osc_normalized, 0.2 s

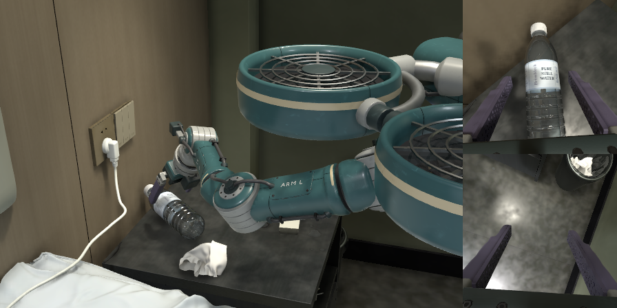R 276 -307 573, 30 28 -91, 86 -49 13, 80. L 549 348 567, 62 8 -78, 14 -99 0, 80. Camera -545 724 1199, 81 -40 -42, -45 -90 -2

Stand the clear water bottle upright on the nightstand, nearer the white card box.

[0.000, 0.000, 0.000, 0.000, 0.000, 0.000, -1.00, 0.080, 0.004, -0.141, 0.006, -0.008, -0.011, -1.00]
